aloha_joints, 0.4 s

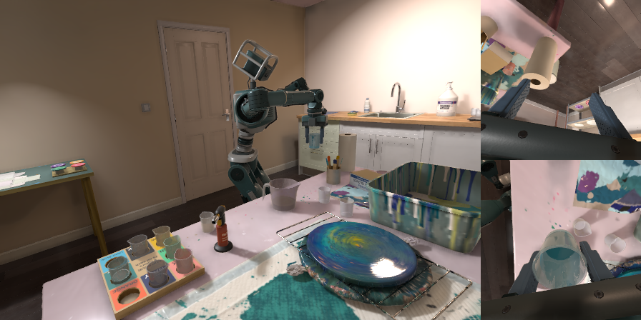R joints 125 74 -120 120 -80 89 -27, 369 -329 288, 0 0 -100, 94 -33 0, 55. L joints 108 73 -82 132 89 -83 46, 408 246 389, 49 -13 -86, 26 97 0, 87. Torso joints 424. Base. Camera 294 -1551 539, -23 94 -26, 97 22 -7
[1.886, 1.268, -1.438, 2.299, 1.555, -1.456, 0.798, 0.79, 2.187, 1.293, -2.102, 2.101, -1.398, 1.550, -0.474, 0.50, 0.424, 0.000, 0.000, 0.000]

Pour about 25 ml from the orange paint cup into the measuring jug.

[1.886, 1.268, -1.437, 2.299, 1.555, -1.457, 0.798, 0.79, 2.187, 1.294, -2.102, 2.101, -1.398, 1.550, -0.474, 0.44, 0.424, 0.000, 0.000, -0.157]
